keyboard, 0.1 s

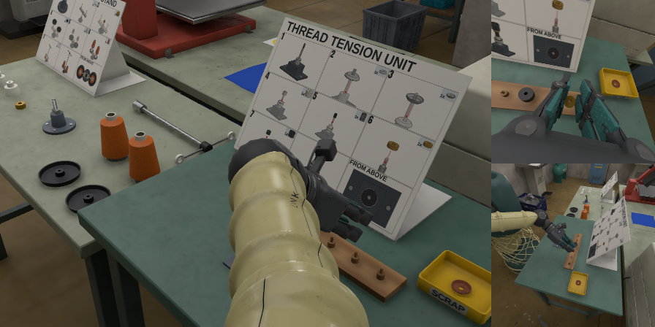R 161 524 650, 61 67 43, 57 1 -82, 19. Camera 620, 0 54 84, 100 0 0

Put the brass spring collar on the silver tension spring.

> a19 r9 x5
